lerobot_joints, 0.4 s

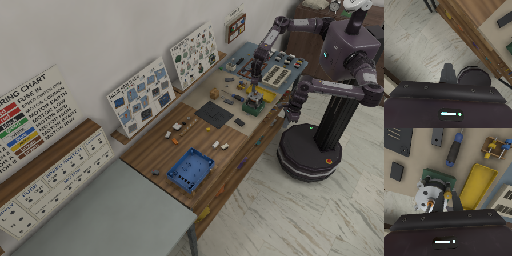R joints 96 12 -107 68 -77 11 168, 568 -60 144, 1 1 -100, -37 -93 -1, 19. L joints 122 65 -120 101 -80 3 120, 512 375 237, 20 6 -98, -7 -99 -8, 0. Torso joints 758. Base. Camera 1080 1348 1440, -3 -65 -76, -99 11 -6
{"right_j1.pos": 95.9, "right_j2.pos": 12.1, "right_j3.pos": -106.6, "right_j4.pos": 67.6, "right_j5.pos": -77.2, "right_j6.pos": 10.9, "right_j7.pos": 167.9, "right_grip.pos": 17, "left_j1.pos": 121.7, "left_j2.pos": 64.7, "left_j3.pos": -119.5, "left_j4.pos": 101.1, "left_j5.pos": -79.6, "left_j6.pos": 3.0, "left_j7.pos": 119.6, "left_grip.pos": 0, "t1.pos": 758.2, "forward.pos": 0.0, "left.pos": 0.0, "turn_left.pos": 0.0}

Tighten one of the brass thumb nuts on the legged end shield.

{"right_j1.pos": 96.1, "right_j2.pos": 11.9, "right_j3.pos": -107.0, "right_j4.pos": 67.6, "right_j5.pos": -77.1, "right_j6.pos": 11.3, "right_j7.pos": 165.3, "right_grip.pos": 26, "left_j1.pos": 121.7, "left_j2.pos": 64.7, "left_j3.pos": -119.5, "left_j4.pos": 101.1, "left_j5.pos": -79.5, "left_j6.pos": 3.0, "left_j7.pos": 119.5, "left_grip.pos": 0, "t1.pos": 758.2, "forward.pos": -0.1, "left.pos": 0.0, "turn_left.pos": 0.0}
